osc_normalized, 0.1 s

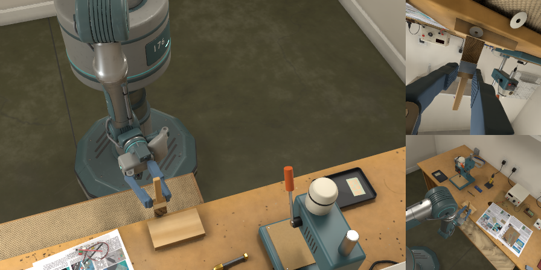R 444 -475 90, 83 -56 -1, 56 83 0, 31. Camera 789 -990 1132, -26 55 -79, 89 45 2

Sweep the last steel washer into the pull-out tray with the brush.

[-0.027, 0.026, 0.053, 0.000, 0.000, 0.000, 0.99]
